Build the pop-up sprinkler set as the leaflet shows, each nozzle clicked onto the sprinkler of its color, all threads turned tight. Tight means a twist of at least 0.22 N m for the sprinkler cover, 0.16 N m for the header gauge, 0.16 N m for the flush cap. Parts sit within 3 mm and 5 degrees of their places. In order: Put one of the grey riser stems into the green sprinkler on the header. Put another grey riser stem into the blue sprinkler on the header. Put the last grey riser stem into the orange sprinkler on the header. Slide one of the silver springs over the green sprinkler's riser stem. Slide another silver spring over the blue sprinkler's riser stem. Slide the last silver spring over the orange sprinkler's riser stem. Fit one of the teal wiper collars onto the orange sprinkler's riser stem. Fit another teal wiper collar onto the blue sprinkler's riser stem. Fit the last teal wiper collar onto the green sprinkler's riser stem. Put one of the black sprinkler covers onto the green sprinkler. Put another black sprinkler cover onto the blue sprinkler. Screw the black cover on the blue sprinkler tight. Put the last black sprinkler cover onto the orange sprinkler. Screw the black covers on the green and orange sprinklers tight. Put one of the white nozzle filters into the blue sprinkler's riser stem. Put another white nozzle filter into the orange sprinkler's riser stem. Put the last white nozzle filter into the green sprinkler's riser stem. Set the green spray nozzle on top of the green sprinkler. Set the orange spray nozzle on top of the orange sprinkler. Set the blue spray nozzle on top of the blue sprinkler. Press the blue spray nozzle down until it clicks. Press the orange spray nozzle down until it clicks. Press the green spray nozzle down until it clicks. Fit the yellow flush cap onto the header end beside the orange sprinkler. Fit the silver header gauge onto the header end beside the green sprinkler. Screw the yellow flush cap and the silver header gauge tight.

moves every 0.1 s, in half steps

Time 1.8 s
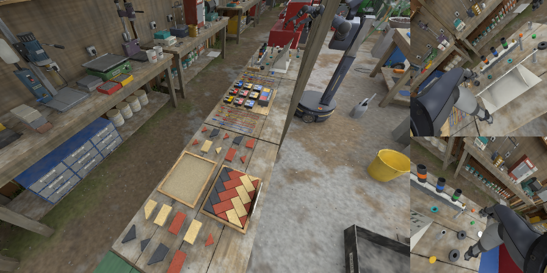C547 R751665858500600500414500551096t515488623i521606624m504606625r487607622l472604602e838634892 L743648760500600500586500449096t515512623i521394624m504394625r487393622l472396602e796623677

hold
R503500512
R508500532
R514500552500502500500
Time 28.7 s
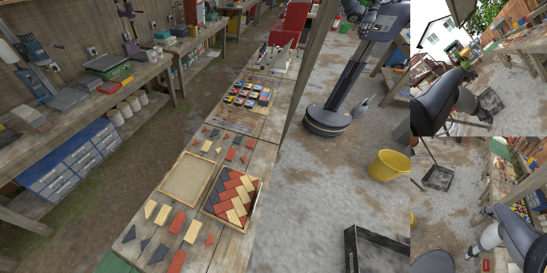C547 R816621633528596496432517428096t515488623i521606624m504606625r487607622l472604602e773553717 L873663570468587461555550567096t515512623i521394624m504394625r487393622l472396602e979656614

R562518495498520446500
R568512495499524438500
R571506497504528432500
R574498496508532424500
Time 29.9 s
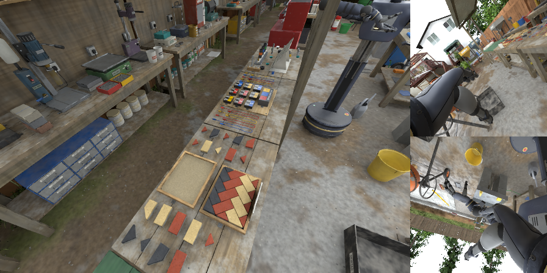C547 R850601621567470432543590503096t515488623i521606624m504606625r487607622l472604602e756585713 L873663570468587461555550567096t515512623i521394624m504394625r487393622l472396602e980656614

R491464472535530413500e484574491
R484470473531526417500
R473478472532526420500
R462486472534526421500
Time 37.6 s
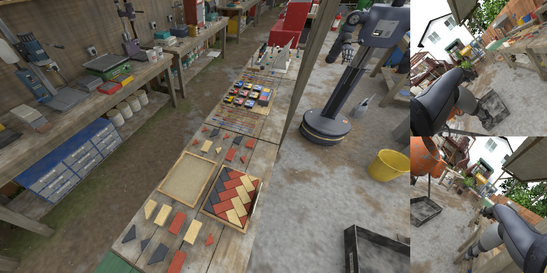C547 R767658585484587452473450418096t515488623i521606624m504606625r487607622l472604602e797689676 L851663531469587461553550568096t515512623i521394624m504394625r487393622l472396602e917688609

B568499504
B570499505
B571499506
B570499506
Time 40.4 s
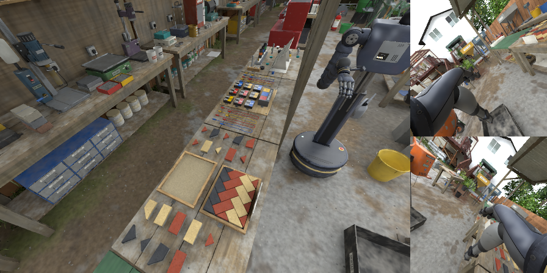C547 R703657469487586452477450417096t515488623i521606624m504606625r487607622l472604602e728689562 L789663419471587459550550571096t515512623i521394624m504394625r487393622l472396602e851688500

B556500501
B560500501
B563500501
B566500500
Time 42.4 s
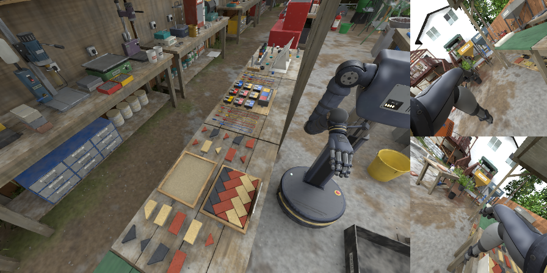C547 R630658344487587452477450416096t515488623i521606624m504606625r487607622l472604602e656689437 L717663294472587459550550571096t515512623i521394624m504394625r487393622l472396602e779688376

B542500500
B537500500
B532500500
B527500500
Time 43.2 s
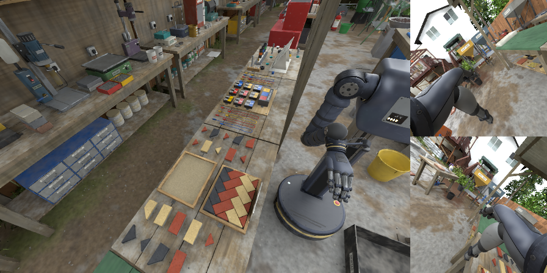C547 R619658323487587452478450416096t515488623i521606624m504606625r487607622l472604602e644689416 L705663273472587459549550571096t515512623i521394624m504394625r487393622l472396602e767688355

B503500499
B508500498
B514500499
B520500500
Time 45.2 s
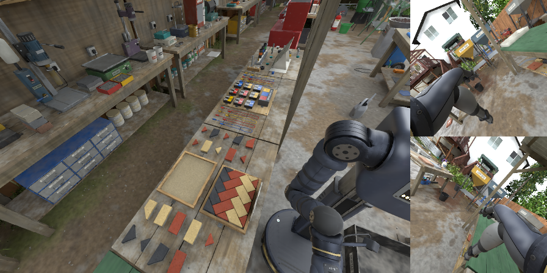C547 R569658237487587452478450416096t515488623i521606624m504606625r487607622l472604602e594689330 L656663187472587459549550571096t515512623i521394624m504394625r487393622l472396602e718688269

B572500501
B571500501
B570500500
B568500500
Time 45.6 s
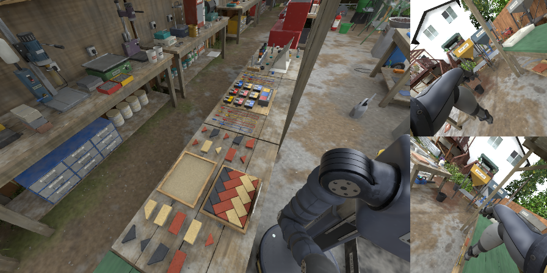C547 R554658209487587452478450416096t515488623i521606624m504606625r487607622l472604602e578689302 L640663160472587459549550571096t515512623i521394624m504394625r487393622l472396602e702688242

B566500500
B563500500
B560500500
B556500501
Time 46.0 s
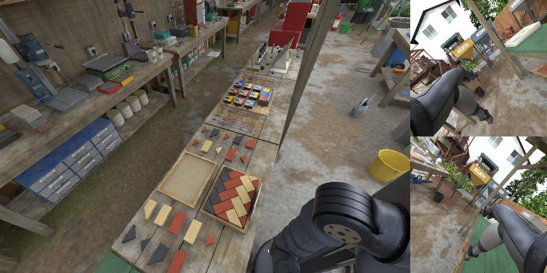C547 R539658185487587452478450416096t515488623i521606624m504606625r487607622l472604602e564689278 L626663135472587459549550571096t515512623i521394624m504394625r487393622l472396602e688688217

B552500501
B548500500
B543500500
B538500500
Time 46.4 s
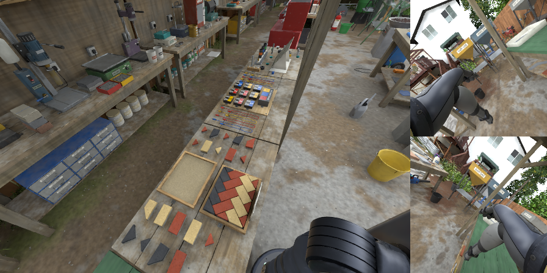C547 R529658166487587452478450416096t515488623i521606624m504606625r487607622l472604602e554689259 L616663116472587459549550571096t515512623i521394624m504394625r487393622l472396602e677688198

B533500500
B528500500
B522500500
B516500500
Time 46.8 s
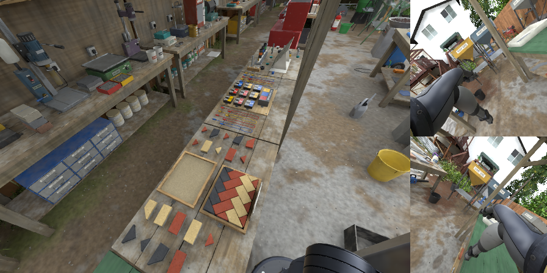C547 R523658155487587452478450416096t515488623i521606624m504606625r487607622l472604602e547689248 L609663105472587459549550571096t515512623i521394624m504394625r487393622l472396602e671688187

B511500500
hold
hold
hold
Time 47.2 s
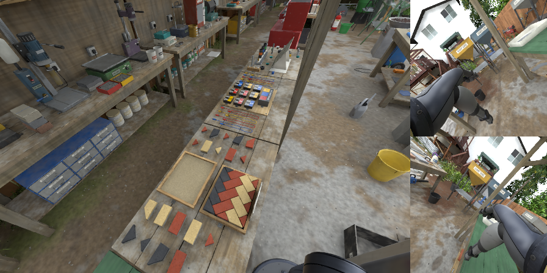C547 R521658152487587452478450416096t515488623i521606624m504606625r487607622l472604602e546689245 L608663103472587459549550572096t515512623i521394624m504394625r487393622l472396602e670688185

hold
hold
hold
B501500500
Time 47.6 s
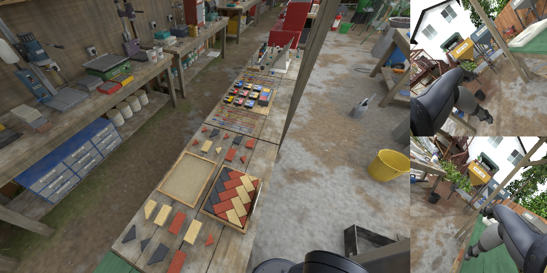C547 R521658152487587452478450416096t515488623i521606624m504606625r487607622l472604602e546689245 L608663103472587459549550571096t515512623i521394624m504394625r487393622l472396602e670688185

B505500501
B512500503
B520500505
B528500506
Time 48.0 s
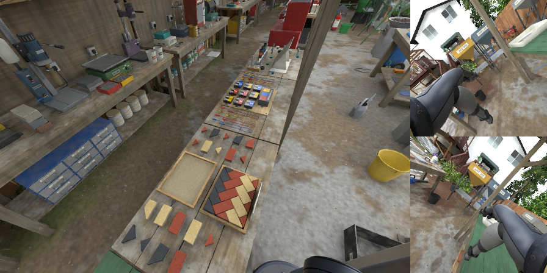C547 R520657149487586451479450416096t515488623i521606624m504606625r487607622l472604602e544689241 L607662100472586458549550572096t515512623i521394624m504394625r487393622l472396602e668688181

B534500508
B540500509
B546501511
B552501511
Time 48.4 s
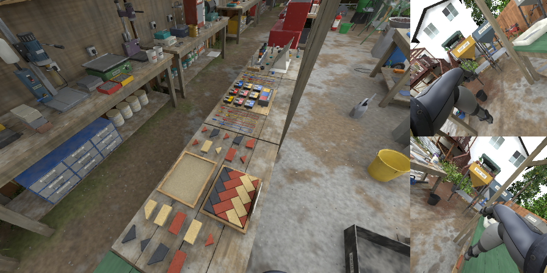C547 R514657130489586451481450416096t515488623i521606624m504606625r487607622l472604602e535689224 L602662084473587458547550573096t515512623i521394624m504394625r487393622l472396602e661688167

B556501511
B560501511
B564501512
B567501512
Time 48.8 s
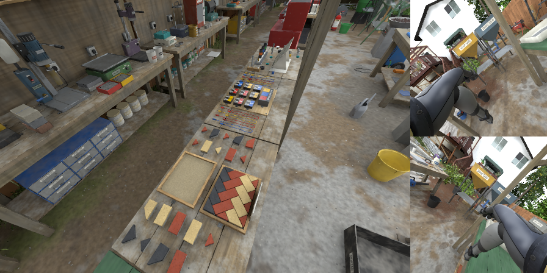C547 R505658103491587451484450415096t515488623i521606624m504606625r487607622l472604602e523689197 L595663060475587457544550575096t515512623i521394624m504394625r487393622l472396602e651688146

B569501513
B570501514
B571501514
B571501514
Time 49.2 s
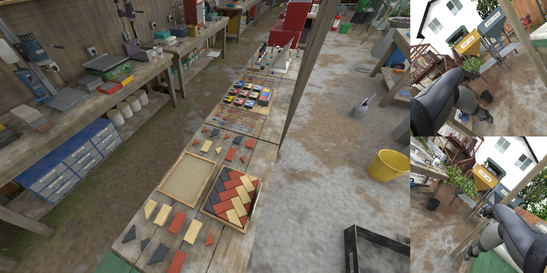C547 R496658071493587450488450414096t515488623i521606624m504606625r487607622l472604602e510689166 L588663032477587456541550577096t515512623i521394624m504394625r487393622l472396602e640688120

B569501513
B567501513
B565501513
B562501512
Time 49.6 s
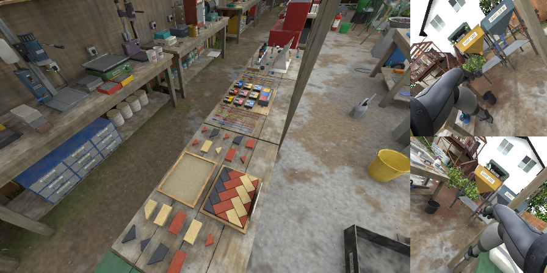C547 R489658040495587450491450414096t515488623i521606624m504606625r487607622l472604602e499689135 L582663004479587455537550578096t515512623i521394624m504394625r487393622l472396602e630688095

B558500510
B553500510
B548500511
B542500510
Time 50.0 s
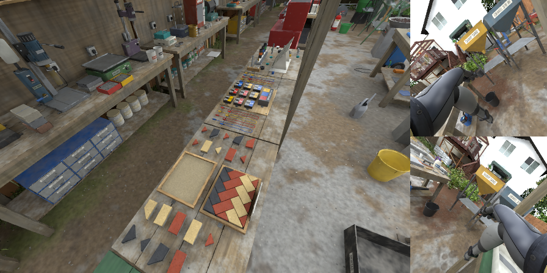C547 R483658014497587450494450414096t515488623i521606624m504606625r487607622l472604602e491689111 L578663000480587455535550579096t515512623i521394624m504394625r487393622l472396602e623688074

B536500508
B529500507
B523500505
B516500503
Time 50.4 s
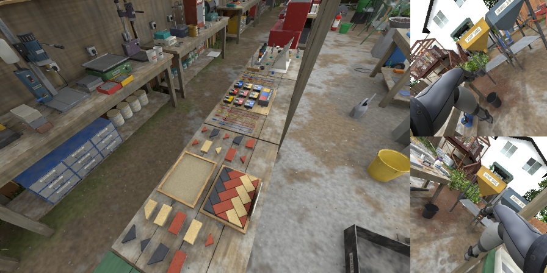C547 R481658000498587450496450413096t515488623i521606624m504606625r487607622l472604602e486689096 L576663000481587454533550580096t515512623i521394624m504394625r487393622l472396602e620688063

B508500502
B503500500
B504500499
B509500499
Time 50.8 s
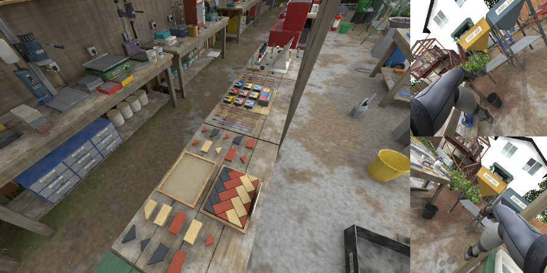C547 R481657000498587450496450414096t515488623i521606624m504606625r487607622l472604602e486689093 L576662000481587454533550580096t515512623i521394624m504394625r487393622l472396602e619688060

B516500500
B522500500
B527500500
B531500500
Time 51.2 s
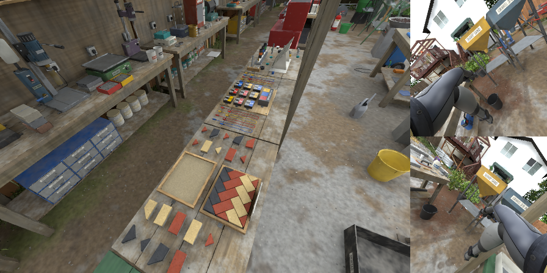C547 R478658000498587450496450414096t515488623i521606624m504606625r487607622l472604602e483689085 L573663000481587454533550580096t515512623i521394624m504394625r487393622l472396602e616688052

B535500500
B540500500
B545500500
B549500500
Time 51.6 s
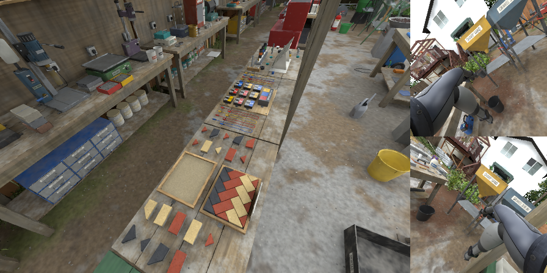C547 R473657000498586450496450414096t515488623i521606624m504606625r487607622l472604602e478689068 L568662000481587454533550580096t515512623i521394624m504394625r487393622l472396602e611688035

B553500499
B557500499
B560500500
B563500500
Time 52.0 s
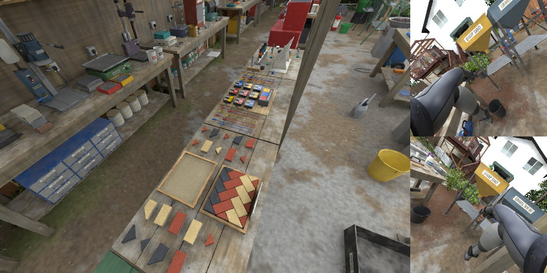C547 R465657000498587450496450414096t515488623i521606624m504606625r487607622l472604602e470689045 L560663000481587454533550580096t515512623i521394624m504394625r487393622l472396602e603688011

B565500500
B568500499
B570500499
B571500500
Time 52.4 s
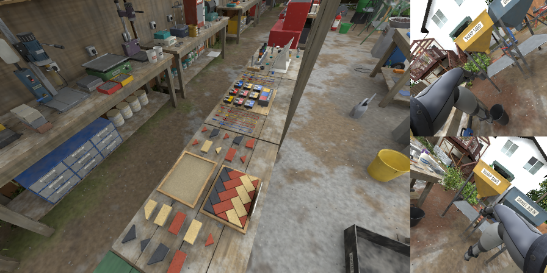C547 R456658000497587450496450414096t515488623i521606624m504606625r487607622l472604602e461689016 L551663000481587454533550580096t515512623i521394624m504394625r487393622l472396602e594688000

B571500500
B572500500
B573500499
B573500499
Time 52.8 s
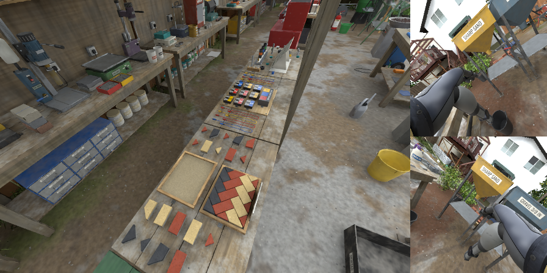C547 R446658000497587450496450414096t515488623i521606624m504606625r487607622l472604602e451689000 L541663000481587454534550580096t515512623i521394624m504394625r487393622l472396602e584688000

B573500500
B572500500
B570500500
B568500499
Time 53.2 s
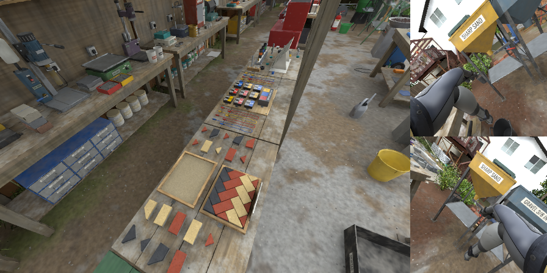C547 R436658000497587450496450413096t515488623i521606624m504606625r487607622l472604602e441689000 L531663000481587454534550580096t515512623i521394624m504394625r487393622l472396602e574688000

B566500499
B564500500
B561500500
B558500500
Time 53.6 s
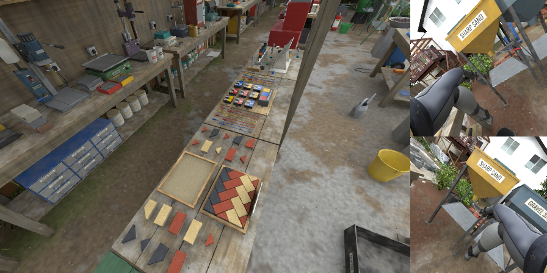C547 R427658000497587450495450413096t515488623i521606624m504606625r487607622l472604602e432689000 L522663000481587454534550580096t515512623i521394624m504394625r487393622l472396602e566688000

B555500500
B551500500
B547500499
B542500499
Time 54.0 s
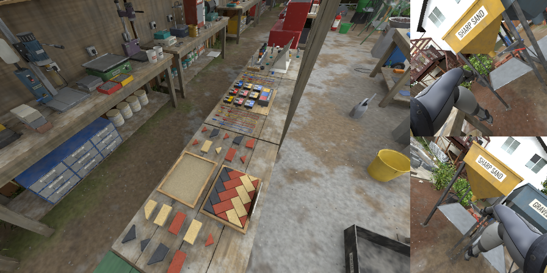C547 R420658000497587450495450413096t515488623i521606624m504606625r487607622l472604602e425689000 L515663000481587454534550580096t515512623i521394624m504394625r487393622l472396602e558688000

B538500500
B533500500
B528500500
B523500500
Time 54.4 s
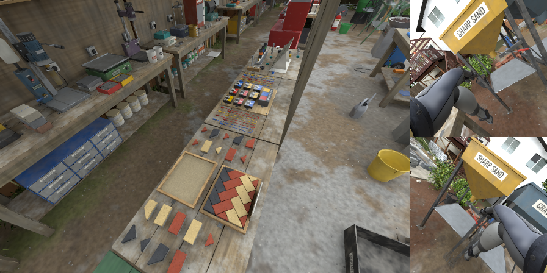C547 R415658000497587450495450413096t515488623i521606624m504606625r487607622l472604602e420689000 L510663000481587454534550580096t515512623i521394624m504394625r487393622l472396602e554688000

B519500500
B513500500
B507500500
B503500499
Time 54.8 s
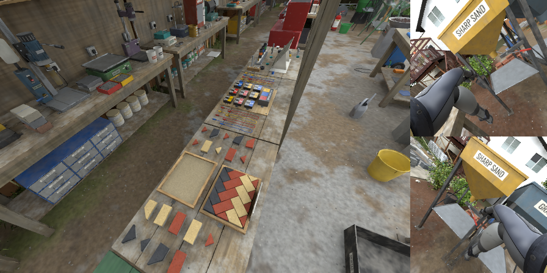C547 R413658000497587450495450413096t515488623i521606624m504606625r487607622l472604602e419689000 L508663000481587454534550580096t515512623i521394624m504394625r487393622l472396602e552688000

B504500496
B508500490
B513500483
B518500476
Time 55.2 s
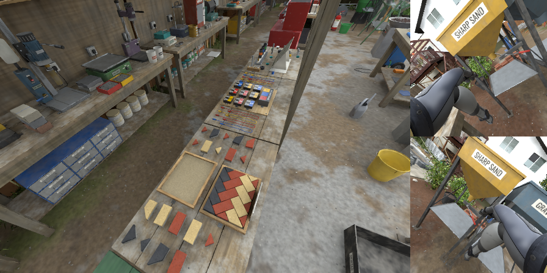C547 R410657000496586450493450414096t515488623i521606624m504606625r487607622l472604602e417689000 L504662000479587454536550579096t515512623i521394624m504394625r487393622l472396602e550688000

L495502496 B524499470
B529499463
R497500501 B533499459
B536498454
